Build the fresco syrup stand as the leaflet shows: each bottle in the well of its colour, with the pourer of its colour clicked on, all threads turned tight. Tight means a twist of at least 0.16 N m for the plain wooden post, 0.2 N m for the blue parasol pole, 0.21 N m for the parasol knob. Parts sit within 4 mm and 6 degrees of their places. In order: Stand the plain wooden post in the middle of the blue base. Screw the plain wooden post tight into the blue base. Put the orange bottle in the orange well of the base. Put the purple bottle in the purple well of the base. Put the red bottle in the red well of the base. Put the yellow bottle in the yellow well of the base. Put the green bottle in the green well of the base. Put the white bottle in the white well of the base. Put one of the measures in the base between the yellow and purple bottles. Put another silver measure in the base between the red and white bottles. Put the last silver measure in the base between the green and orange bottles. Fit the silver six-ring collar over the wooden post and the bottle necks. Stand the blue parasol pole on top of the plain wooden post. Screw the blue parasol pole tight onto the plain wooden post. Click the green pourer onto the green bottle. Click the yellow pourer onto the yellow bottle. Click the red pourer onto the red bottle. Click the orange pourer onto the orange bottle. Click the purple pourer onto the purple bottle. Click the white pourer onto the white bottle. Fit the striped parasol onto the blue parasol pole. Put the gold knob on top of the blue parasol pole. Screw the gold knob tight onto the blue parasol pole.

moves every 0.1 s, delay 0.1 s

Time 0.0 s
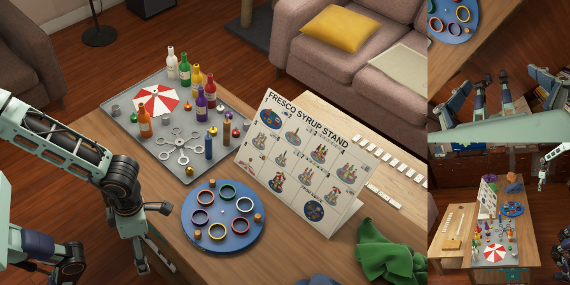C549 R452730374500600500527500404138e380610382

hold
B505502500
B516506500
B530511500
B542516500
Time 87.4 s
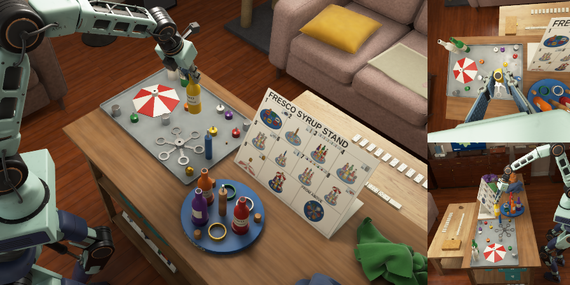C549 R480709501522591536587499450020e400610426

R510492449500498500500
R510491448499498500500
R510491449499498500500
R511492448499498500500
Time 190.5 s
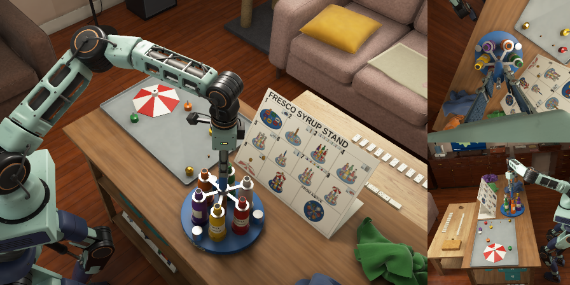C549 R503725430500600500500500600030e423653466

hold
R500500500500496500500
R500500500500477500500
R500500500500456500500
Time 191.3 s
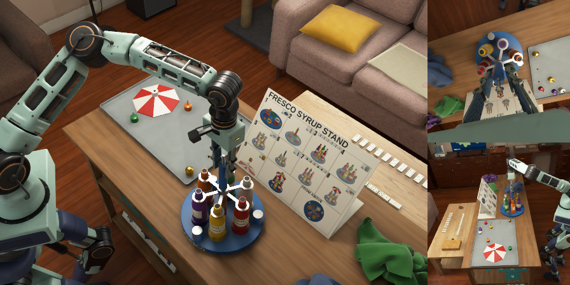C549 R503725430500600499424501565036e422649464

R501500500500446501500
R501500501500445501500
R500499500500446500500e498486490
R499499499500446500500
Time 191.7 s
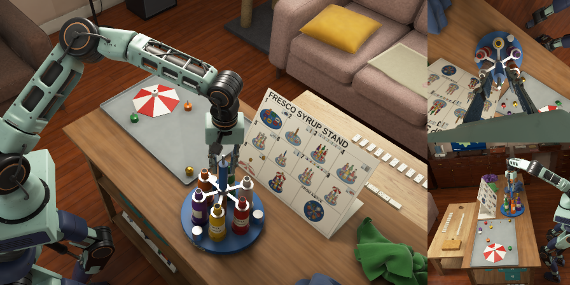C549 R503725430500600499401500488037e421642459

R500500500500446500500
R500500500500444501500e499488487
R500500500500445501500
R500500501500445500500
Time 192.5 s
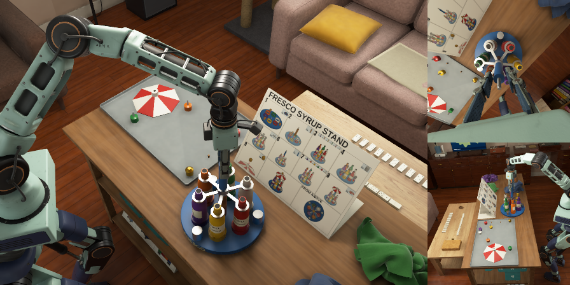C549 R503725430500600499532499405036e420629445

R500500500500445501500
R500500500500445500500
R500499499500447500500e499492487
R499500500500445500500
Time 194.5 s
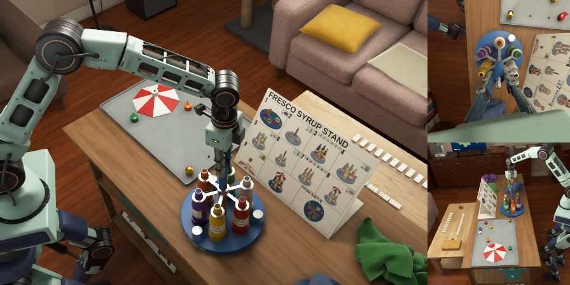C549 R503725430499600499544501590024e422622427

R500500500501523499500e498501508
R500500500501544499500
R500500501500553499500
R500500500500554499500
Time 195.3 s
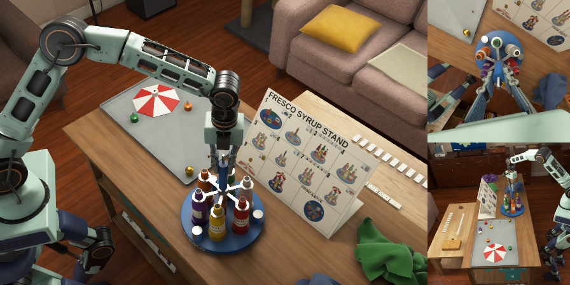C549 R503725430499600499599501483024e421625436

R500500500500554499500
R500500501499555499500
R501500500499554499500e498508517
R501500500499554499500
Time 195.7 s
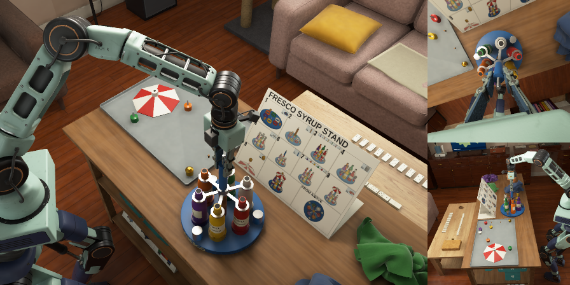C549 R503725430499600500545500411024e421629444

R501500500499555499500
R501500500499555499500e498512517
R501500500499554499500
R500500500499554499500
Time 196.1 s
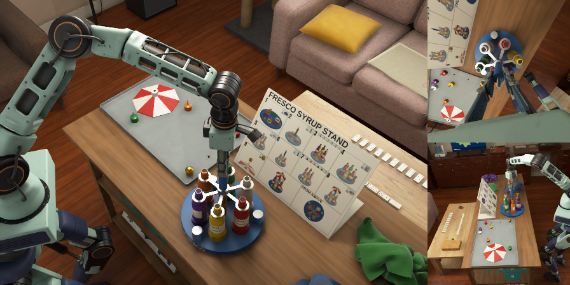C549 R503725430499600500474500403024e421633449

R501500500499555500500e500514517
R501500500499555500500
R500500500499555500500
R500500500499555500500e501515514
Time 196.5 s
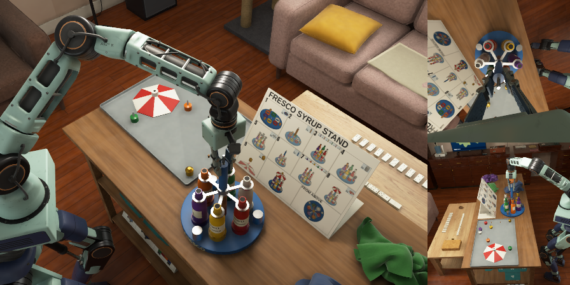C549 R503725430500600500411500454024e421638455

R500500500499555500500
R500500500500556500500e502516512
R500500499500554500500
R500500500500555500500
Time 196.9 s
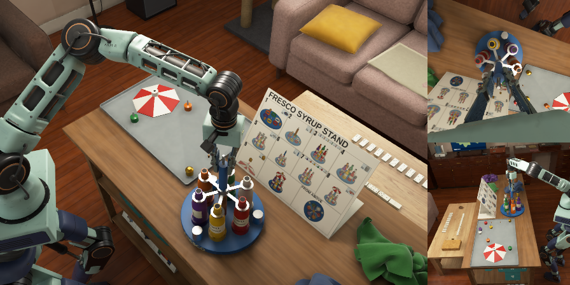C549 R503725430500600500406500535024e421644461

R500500500500555500500e502516510
R500500500500554500500
R500500500499555500500
R499500500500552500500e502514507
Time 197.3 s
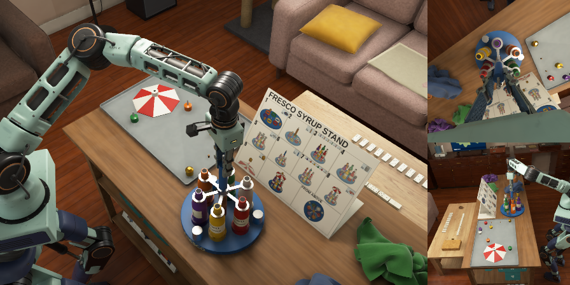C549 R503725430500600499472500596024e423652465

R499500500500533500500
hold
hold
hold
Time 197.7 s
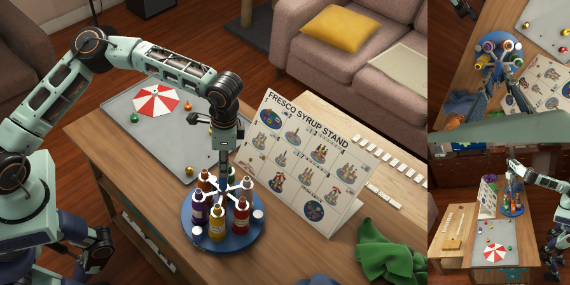C549 R503725430500600500500500600024e423655466

hold
R500499500500500500512
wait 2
R500500500
R500500500500496500500
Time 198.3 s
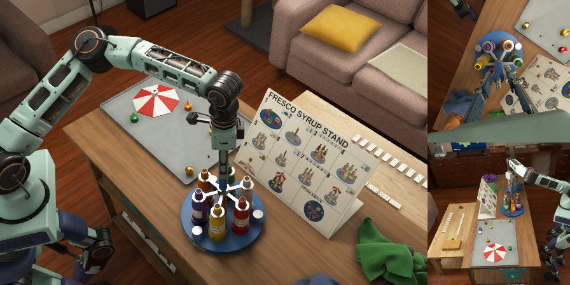C549 R503725430500600500500500600036e423654466

R500500500500477500500
R500500500500456500500e498490496
R500500499499447500500
R500500500499445500500
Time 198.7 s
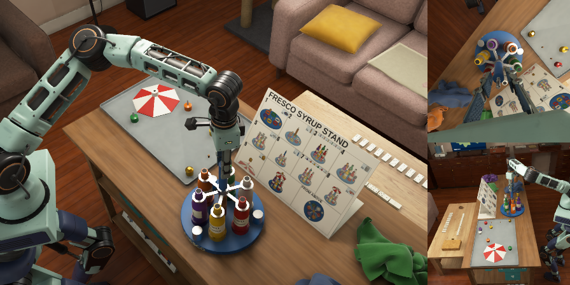C549 R503725430500600500467500594036e423652465

R500500500500445501500e498486491
R500500500500445501500
R500500500500445500500e498486491
R500499500500446500500
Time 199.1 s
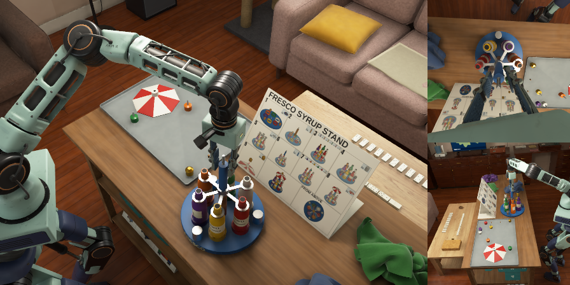C549 R503725430500600499408500538036e422646462

R500500500500446500500
R500500500500446500500e499487488
R500500499500446501500
R500500500500445501500
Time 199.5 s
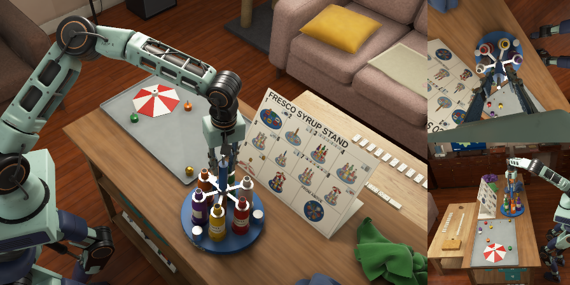C549 R503725430500600499409500459036e421639457

R500499500500446500500e498488488
R500499500500445500500
R500500500500445500500
R501500499500446500500e500489486
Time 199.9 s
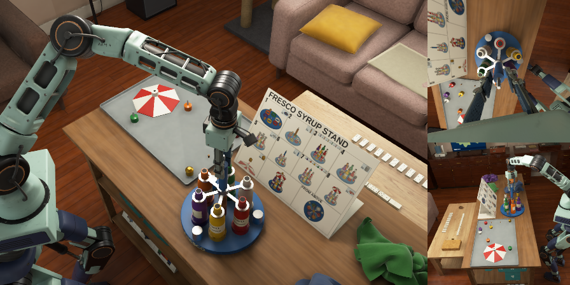C549 R503725430500600499481499402036e420632449

R500500500500446500500
R500500501500445500500
R500500500500446500500e500492486
R500500500500445501500
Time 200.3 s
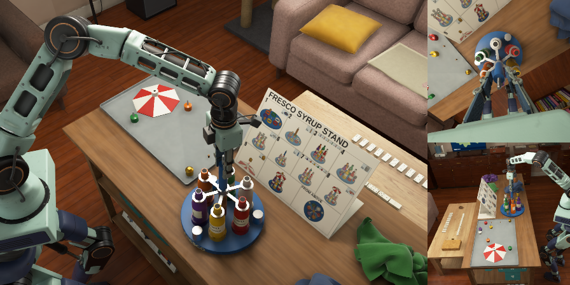C549 R503725430500600499550500414036e420629444

R500500500499445500500
R500499499500445500500
R499499500500446500500e501494487
R500500500500446500500
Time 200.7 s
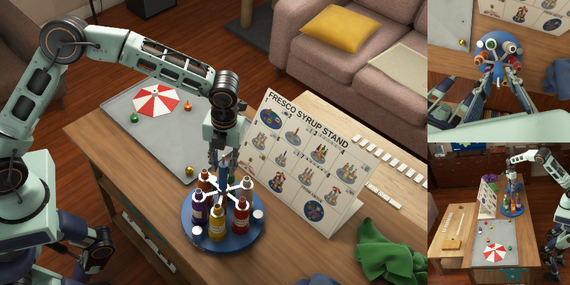C549 R503725430500600499599500490036e421625436

R500500500500446500500
R500500499500446500500
R500500500500445500500e502497489
R500500501500448501500
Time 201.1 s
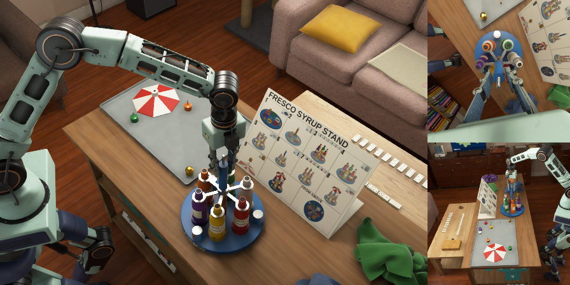C549 R503725430500600499582500558036e421623431

R500500501499468500500
R500500499500489500500
hold
R501500500500500500463
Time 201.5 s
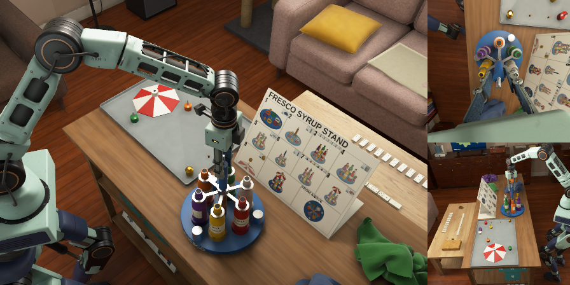C549 R503725430500600499544501590036e421622428

hold
hold
hold
hold
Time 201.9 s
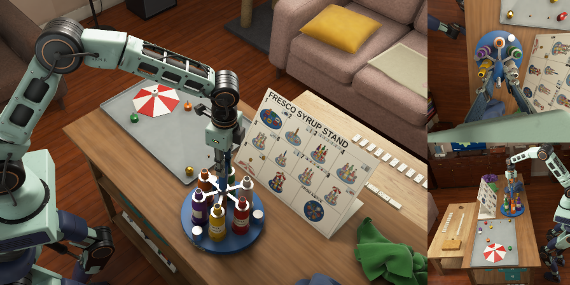C549 R503725430500600499543501590025e422622428

hold
R500500500500504500500
R500500500500524500500
R500500500500544500500
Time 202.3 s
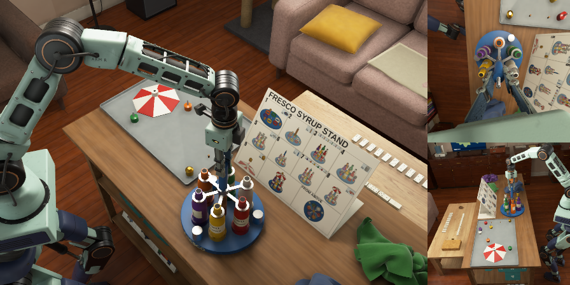C549 R503725430500600499546501589024e422622428

R500500501500553499500e498504515
R500500501500555499500
R500500501500555499500
R500500500500554499500e498505515
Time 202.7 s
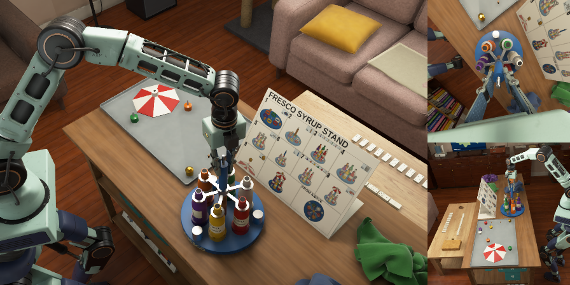C549 R503725430499600499594501534024e421624433

R500500501500554499500
R500500501500555499500
R501500501500554499500e499507516
R501500501500554499500
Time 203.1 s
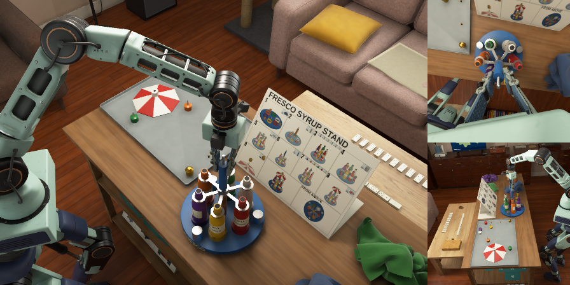C549 R503725430499600500583501445024e421628441

R501500501499554499500
R501500500499555499500e499510517
R501500500499554499500
R501500500499555499500
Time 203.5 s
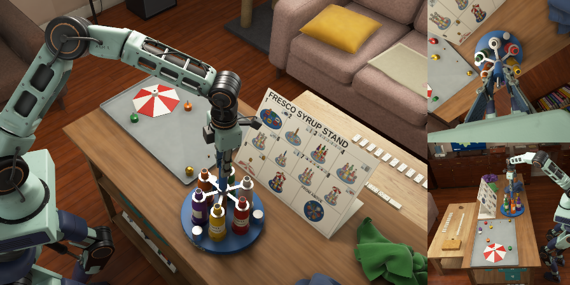C549 R503725430499600500526500403024e421630446

R501500500499555499500e500513517
R501500500499554499500
R501500500499555500500
R501500499500555500500e502515515
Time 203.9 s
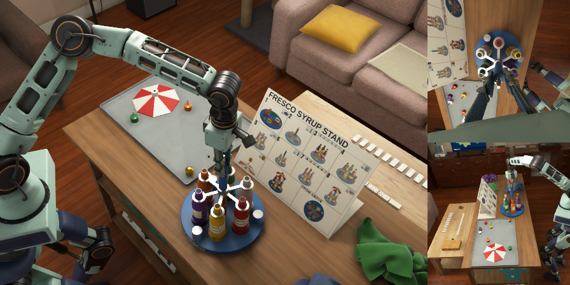C549 R503725430500600500446500416024e420635453

R501500499499554500500
R501500500499554500500
R500500499499555499500e501514513
R500500499500554499500
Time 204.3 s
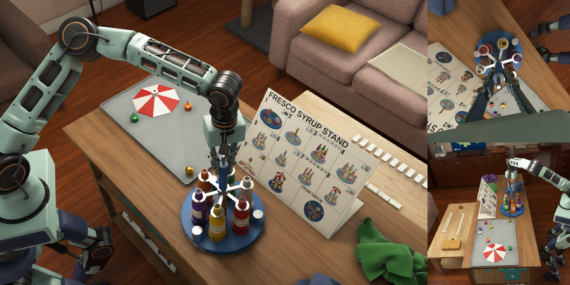C549 R503725430500600500400500494024e421643460

R500500499500555500500e502516511
R500500499499555500500
R500500500499555500500
R500500500499555500500e502515509
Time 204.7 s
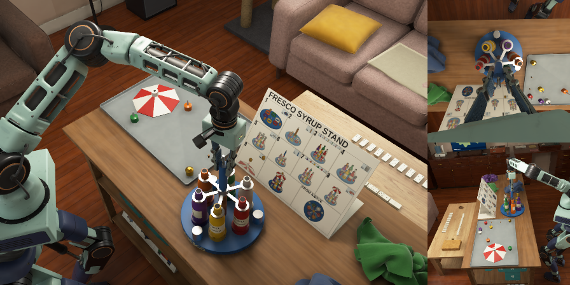C549 R503725430499600500428500570024e423649464

R499500500500555499500
R499500500499551499500e501514508
R499500500499532500500
hold
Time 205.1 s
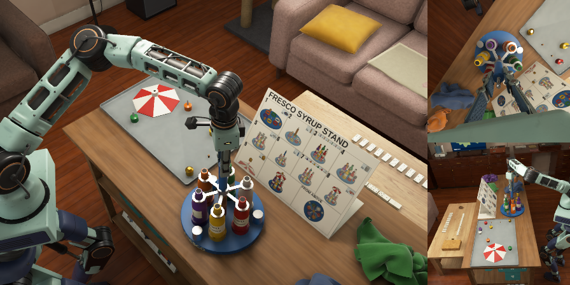C549 R503725430500600500490500600024e423654466

hold
hold
R499500500500500500512
hold
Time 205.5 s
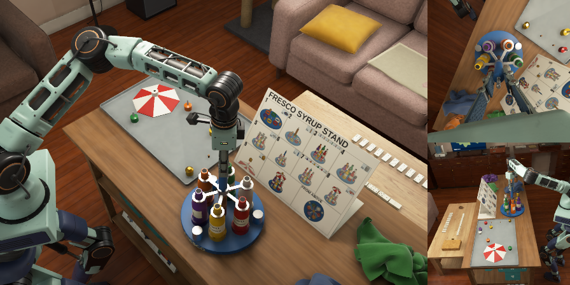C549 R503725430500600500500500600024e423655467

hold
hold
R501500500499488500500
R501500500499468500500
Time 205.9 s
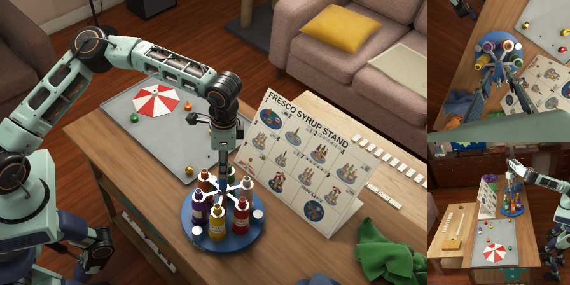C549 R503725430500600500498500600036e423654467

R500499500500453501500e499491495
R499500500500449501500
R500500500500448500500
R500500500500449500500
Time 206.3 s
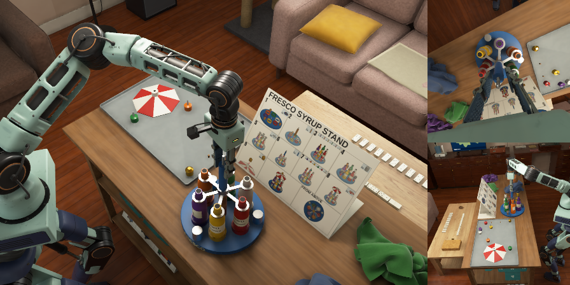C549 R503725430500600499434500575036e422650465

R500499499500450500500e498488492
R501500500500449500500
R500500500500449501500
R500499500500448500500e499487490
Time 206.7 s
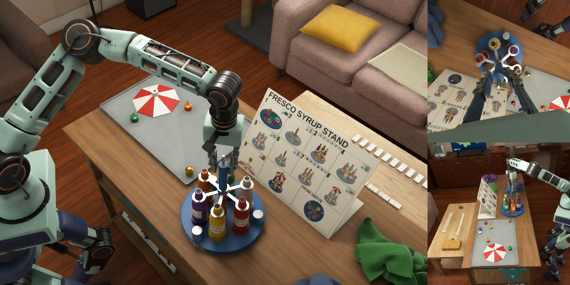C549 R503725430500600499400500509036e421644461

R500500500500449500500
R500500500500449500500
R500500500500449500500e499488488
R500499500500448500500
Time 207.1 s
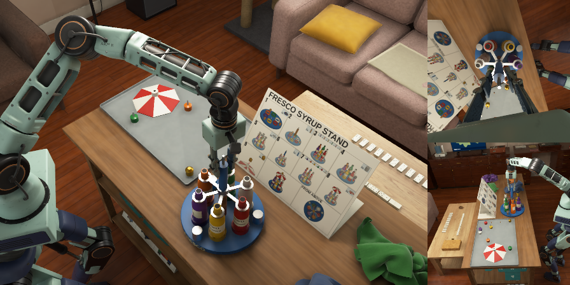C549 R503725430500600500423500436036e421638456

R500500500500448500500
R500500500500450501500e500490488
R500500499499450500500
R500500501500448500500
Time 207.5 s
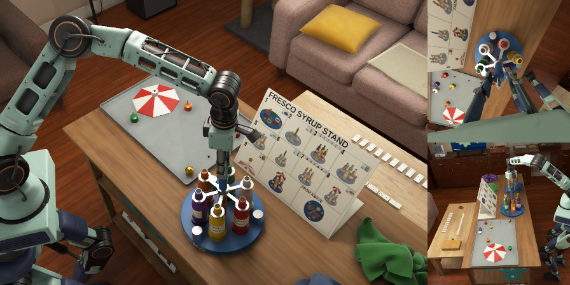C549 R503725430500600499500499400036e420632449

R500499500500449500500e500491487
R500499499500449500500
R500500500500449500500
R500500500500449501500
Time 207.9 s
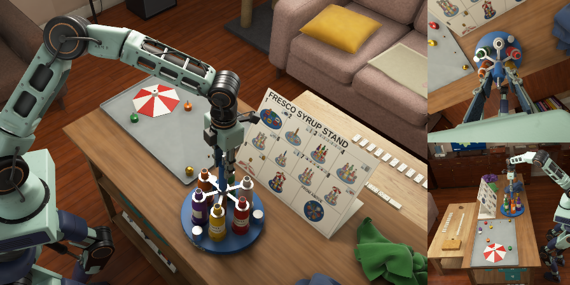C549 R503725430500600500571500429036e420628442

R500500500499449500500e501495489
R500500500500449500500
R499500500500448500500
R501500500500448500500
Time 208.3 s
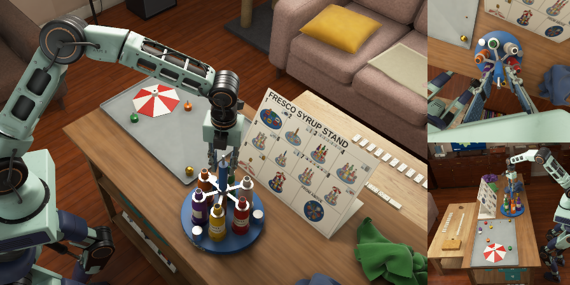C549 R503725430500600499599500490036e420626438

R500500500500461500500
R500500500500482500500
hold
hold
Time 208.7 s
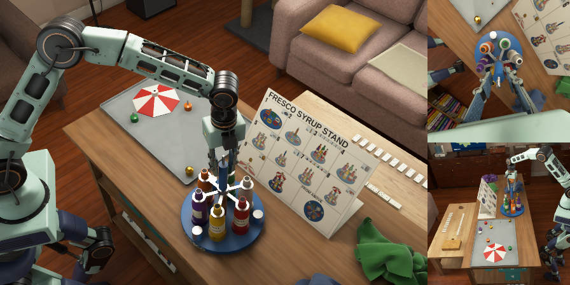C549 R503725430500600499594500535036e421624433

R500500500500501500463
hold
hold
hold
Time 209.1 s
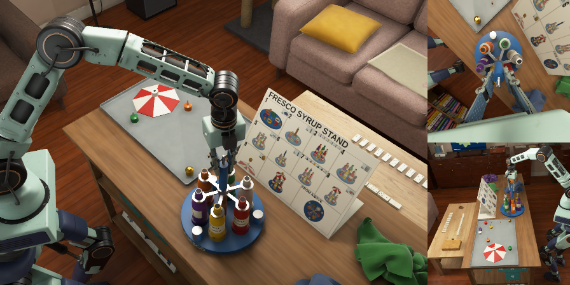C549 R503725430500600499594500535025e421624433

hold
hold
hold
R500502500e501502504
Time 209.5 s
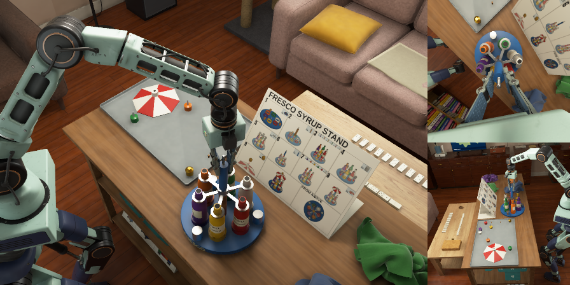C549 R503725430500600499594500535024e421624433

R500502500500511500500
R500503500500532500500
R500503500500547500500
R500503500500551500500e500507516
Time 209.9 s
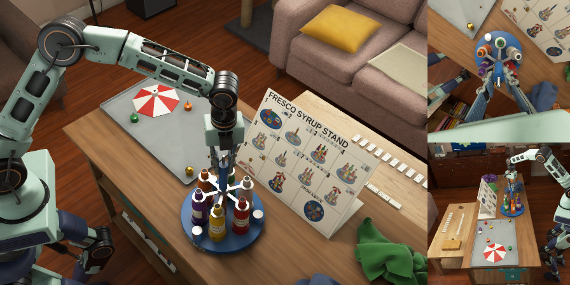C549 R503725430500600500600500504024e421625435

R500503500500551500500
R500503500500551500500
R500503500500552500500e500509516
R500503500500552500500
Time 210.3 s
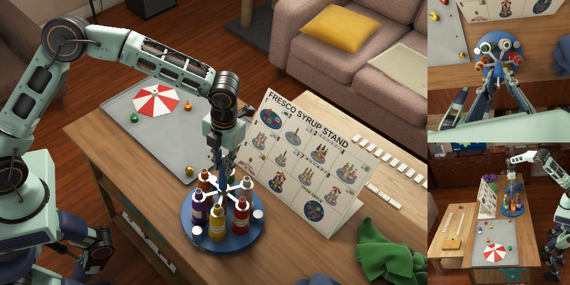C549 R503725430500600500567500426024e420628443

R500503500499552500500
R500503500500551500500e500511516
R500503500500552500500
R500502501499553500500
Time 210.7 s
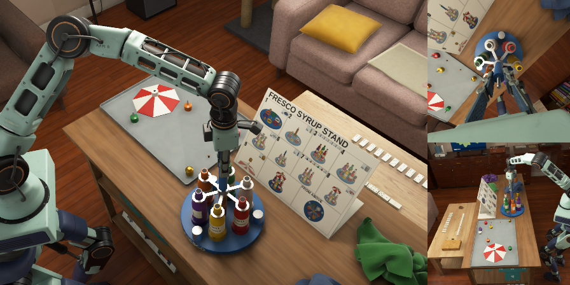C549 R503725430500600500495500400024e420632449

R500502500500552500500e501513515
R500502500500551500500
R501502500499552500500
R500502500500552499500e501514514
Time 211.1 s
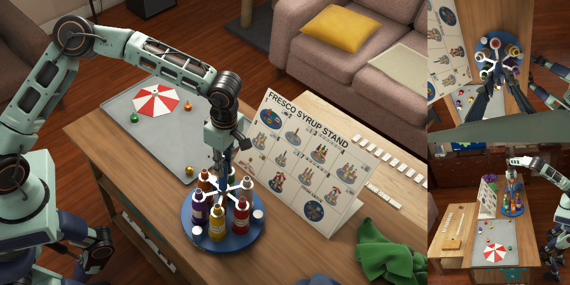C549 R503725430499600500433499426024e421636453

R500502500500551499500
R500502500499552500500
R500502500500552500500e502515513
R500502500500552499500
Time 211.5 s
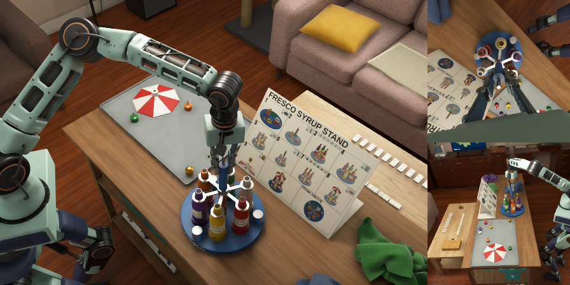C549 R503725430499600500400499494024e421642458

R500502500499551500500
R500502500499551500500e502515510
R500502500499552499500
R500502500499552499500e501516510
